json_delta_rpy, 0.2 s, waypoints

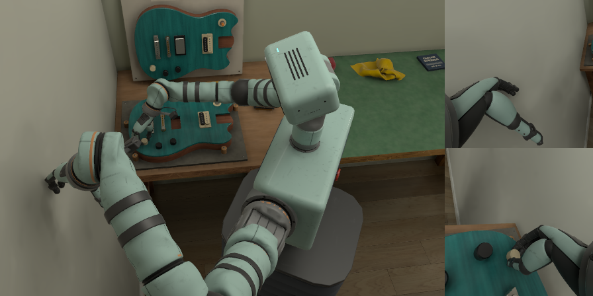R 568 -172 58, 0 0 -100, 49 87 0, 14, tips 13 24 104, 18 51 106, 4 51 105. L 345 344 544, 0 0 -100, -100 0 0, 81, tips 13 10 103, 18 -89 104, 4 -90 105. Base. Camera -67 665 1223, 24 -60 -76, -92 -39 2

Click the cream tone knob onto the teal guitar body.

{"right": {"position": {"x": -1.3, "y": 0.2, "z": -12.5}, "rotation": {"roll": -0.3, "pitch": 0.4, "yaw": 0.0}, "grip": 0.00, "thumb": {"thumb_x": 5.8, "thumb_y": 38.6, "thumb_z": -21.9}, "index": {"index_x": -1.6, "index_y": -30.1, "index_z": -15.9}, "middle": {"middle_x": 0.8, "middle_y": -11.8, "middle_z": -5.8}}, "left": {"position": {"x": 0.7, "y": 0.2, "z": -0.3}, "rotation": {"roll": 0.1, "pitch": 0.0, "yaw": 0.0}, "middle": {"middle_x": -0.2, "middle_y": 0.1, "middle_z": -0.3}}, "base": {"forward": 0.1, "left": 0.1, "turn_left": 0.0}}
